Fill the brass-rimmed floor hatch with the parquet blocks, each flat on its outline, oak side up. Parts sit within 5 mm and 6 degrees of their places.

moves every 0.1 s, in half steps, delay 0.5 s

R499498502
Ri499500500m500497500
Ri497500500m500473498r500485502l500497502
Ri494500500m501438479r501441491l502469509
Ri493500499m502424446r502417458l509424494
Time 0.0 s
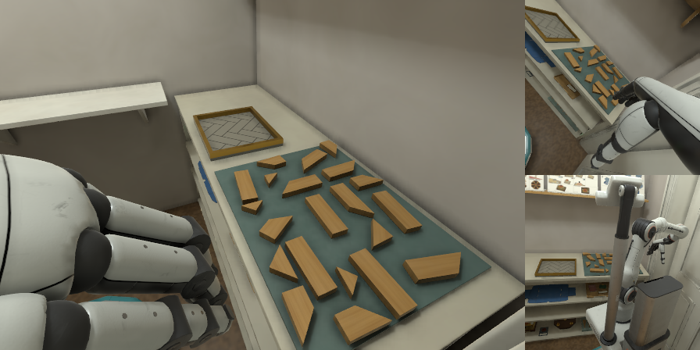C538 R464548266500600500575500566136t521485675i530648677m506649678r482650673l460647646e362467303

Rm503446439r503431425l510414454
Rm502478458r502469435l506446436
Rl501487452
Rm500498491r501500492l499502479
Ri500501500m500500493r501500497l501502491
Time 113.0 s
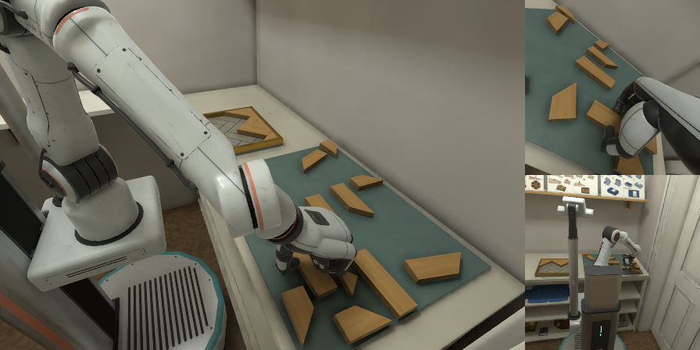C538 R521614325500600500592500539021t524537655i524596657m509562600r486558589l469556580e415498353

R499490502t500509497i501491496m500500498r499501498l500501498
hold
Rt501511497i502489496m500501497r500501498
R497498501
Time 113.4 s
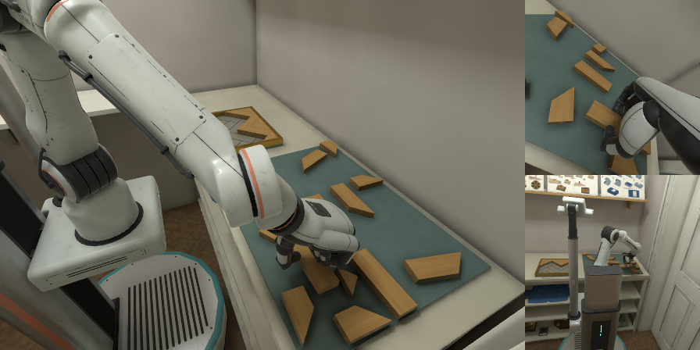C538 R521609325501600500592499539021t524537655i524596657m509562597r486559586l470557578e412497354

Rt501512496i502488495m500501498r500501498l501500498
hold
Rt501513495i502487495m500500498r499500498l500501498
R502494510500502500500
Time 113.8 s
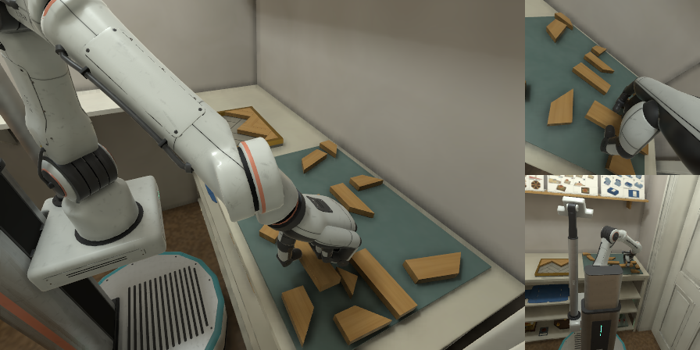C538 R521608325500600500592500539021t524537655i524596657m509562595r486559584l469558576e412497355

R511484526500504500500t501515495m500500498r500501498l500501499
R518478554500508500500
R524476580500510500500
R529482606500512500500i502486494m500501499r500501499l500500499
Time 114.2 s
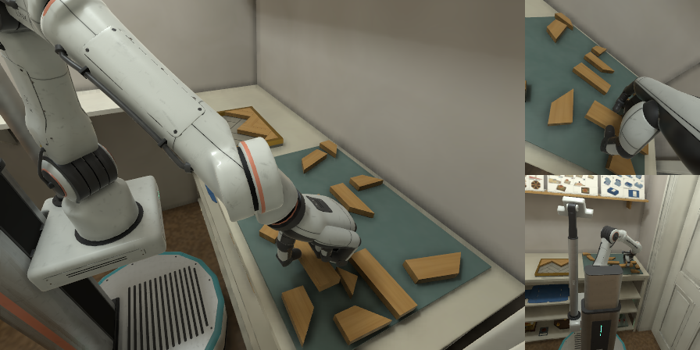C538 R521608325500600500592500539021t524537655i524596657m509563592r486560582l469558574e412497355

R529490621501516498500
R525496628501516498500
R517496627501516498500
R511498622502516496500
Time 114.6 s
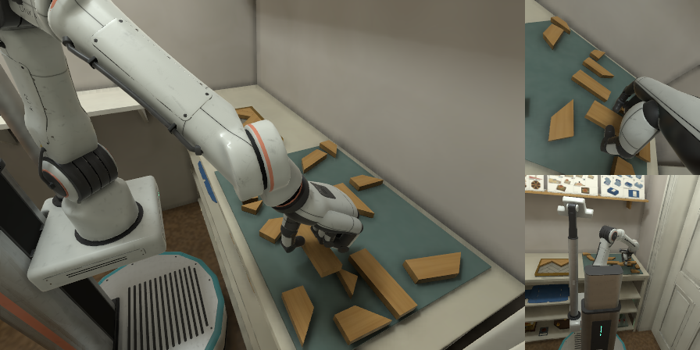C538 R524604336500600500594500534021t524537655i524596657m509563591r486561581l469559573e410496359

R505498611502514496500
R501496600501512498500
R496498601503512499500
R492498599503512499500
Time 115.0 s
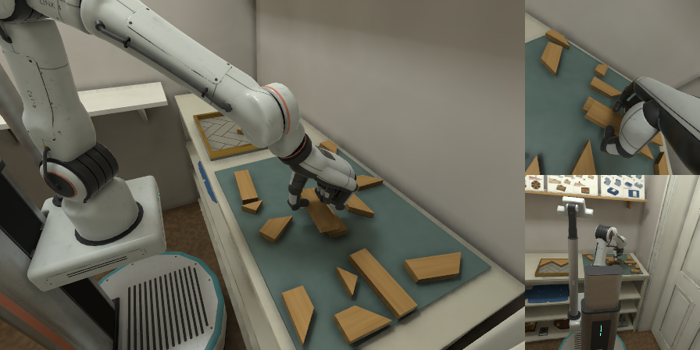C538 R531603366500600500598500521021t524537655i524596657m509564590r486562580l468559572e406495365

R490498600503512499500
R486498605503512499500
R480500609503512499500
R474498611503514499500
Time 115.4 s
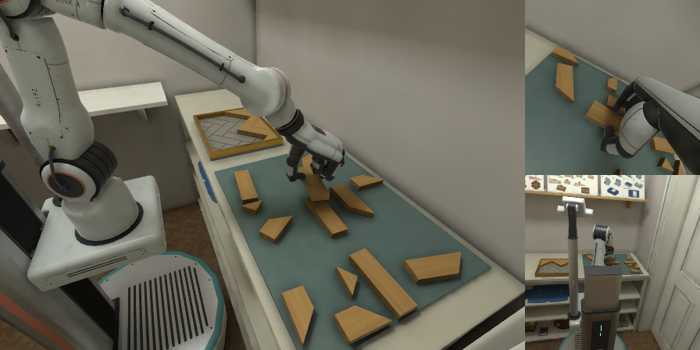C538 R531603386501600500599499513022t524537655i524596657m509564590r486562580l468559572e405495368

R466498620504516500500
R455498631504516500500
R448498632502516501500
R441498627502516501500
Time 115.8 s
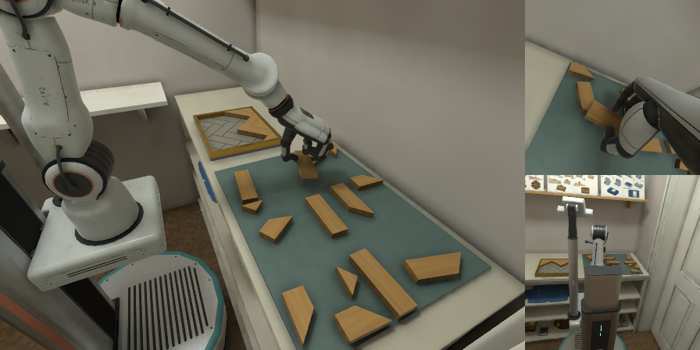C538 R528603409502600501600498503022t524537655i524596657m509564590r486562580l468559572e405495372

R433500626504516502500
R425500624504516502500
R421500618501516503500
R414500615501516503500
